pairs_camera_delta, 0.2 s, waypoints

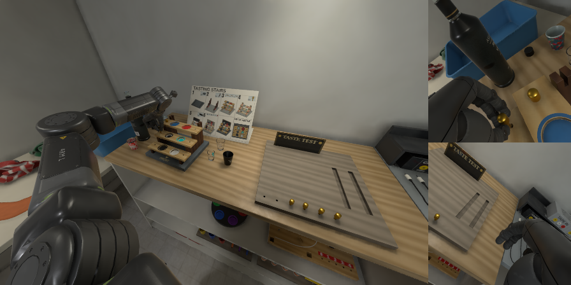R 480 191 188, 6 75 66, 37 -63 68, 72, tips 15 3 125, 24 90 126, 6 90 125, -10 40 66, -21 39 59. L -291 -74 763, 7 73 68, 89 26 -38, 3, tips 14 -37 123, 25 -59 126, 6 -51 124, -10 -43 56, -22 -42 51. Base. Head 37 34. Camera 512, -3 -80 -59

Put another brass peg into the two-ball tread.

R: position x=+0 y=+0 z=+0 rotation rx=-0.2 ry=+0.2 rz=+0.5 thumb thumb_x=+0 thumb_y=+0 thumb_z=+0 index index_x=+0 index_y=+0 index_z=+0 middle middle_x=+0 middle_y=+0 middle_z=+0 ring ring_x=+0 ring_y=+0 ring_z=-1 little little_x=+0 little_y=+0 little_z=-1 | L: position x=-2 y=+4 z=+3 rotation rx=-0.8 ry=-0.1 rz=+0.1 grip=-3 thumb thumb_x=+2 thumb_y=-11 thumb_z=-4 index index_x=-3 index_y=+12 index_z=-4 middle middle_x=+0 middle_y=+6 middle_z=-2 ring ring_x=+0 ring_y=+1 ring_z=+0 little little_x=+0 little_y=+0 little_z=+0 | base forward=+0 left=+0 turn_left=-0.1
